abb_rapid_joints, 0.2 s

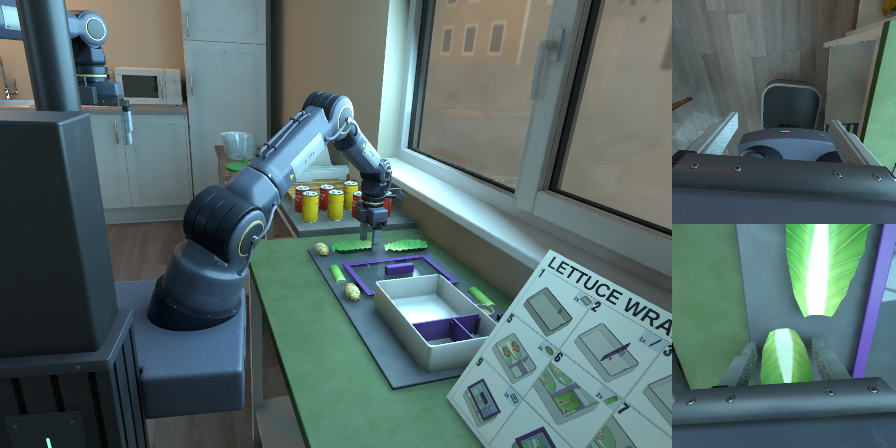R joints 34 47 -15 62 -4 58 37, 465 -587 28, 0 0 -100, -98 -21 0, 66. L joints -37 13 -2 91 -16 88 38, 368 82 344, 0 0 -100, 0 -100 0, 110. Torso joints 482. Base. Camera -677 -254 530, 92 -18 -35, -18 -98 5
T_ROB_R: MoveAbsJ [34.5,47.3,-14.7,62.0,-4.2,57.8,36.7], vmax, fine, tool0;
T_ROB_R: g_MoveTo 65.8;
T_ROB_L: MoveAbsJ [-36.9,12.5,-1.5,91.3,-15.9,88.1,37.5], vmax, fine, tool0;
T_ROB_L: g_MoveTo 110.0;
Set_torso [481.5];
Set_base [0.0,0.0,0.0];

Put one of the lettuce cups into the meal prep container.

T_ROB_R: MoveAbsJ [34.6,47.6,-14.7,62.4,-4.2,57.1,36.6], vmax, fine, tool0;
T_ROB_R: g_MoveTo 63.4;
